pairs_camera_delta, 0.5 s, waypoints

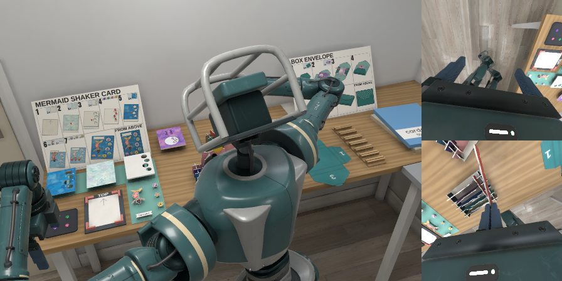R 102 -12 1381, 5 80 59, 100 -2 -7, 2. L -378 238 887, 3 80 60, -12 -59 80, 110. Base. Camera 1005, -4 -80 -60

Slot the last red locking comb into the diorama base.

R: position x=-110 y=+39 z=-46 rotation rx=-0.8 ry=-13.9 rz=-9.6 grip=-1 | L: position x=+0 y=+1 z=+0 rotation rx=+0.0 ry=+0.0 rz=-0.1 | base forward=+0 left=+0 turn_left=+0.0
